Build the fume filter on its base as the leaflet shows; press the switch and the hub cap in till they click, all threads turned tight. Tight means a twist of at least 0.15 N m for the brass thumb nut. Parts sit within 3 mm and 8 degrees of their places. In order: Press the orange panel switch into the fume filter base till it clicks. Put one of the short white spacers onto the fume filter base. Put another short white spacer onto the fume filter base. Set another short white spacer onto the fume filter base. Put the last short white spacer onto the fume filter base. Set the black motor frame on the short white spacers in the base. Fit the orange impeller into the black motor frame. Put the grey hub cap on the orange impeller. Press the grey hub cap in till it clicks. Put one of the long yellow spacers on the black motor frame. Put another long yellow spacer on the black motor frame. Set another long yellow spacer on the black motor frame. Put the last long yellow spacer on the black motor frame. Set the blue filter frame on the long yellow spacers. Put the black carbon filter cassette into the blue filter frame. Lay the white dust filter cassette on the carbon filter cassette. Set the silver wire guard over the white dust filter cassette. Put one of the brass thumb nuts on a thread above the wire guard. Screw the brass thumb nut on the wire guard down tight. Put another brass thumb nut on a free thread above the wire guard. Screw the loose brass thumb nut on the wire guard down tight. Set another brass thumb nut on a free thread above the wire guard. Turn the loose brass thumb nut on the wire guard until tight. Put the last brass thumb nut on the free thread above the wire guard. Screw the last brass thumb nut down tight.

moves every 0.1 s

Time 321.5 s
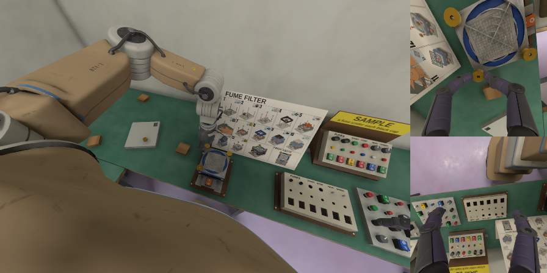C554 R609582245500600500412500547126t500426646i500574647e627503196 L502632331499600500437499422017t500517645i500483646e456538338 E528555

L499504500
L499505500
L498505499
hold
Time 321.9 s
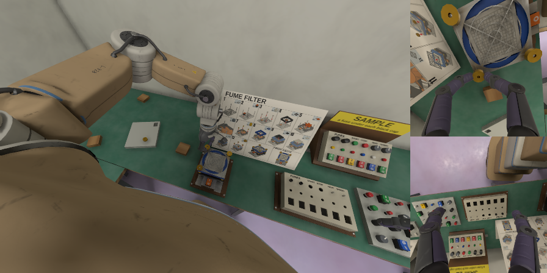C554 R609582245500600500412500547126t500426646i500574647e627503196 L502635332499600500437500422017t500517645i500483646e456539338 E528555

L499498499
hold
hold
hold
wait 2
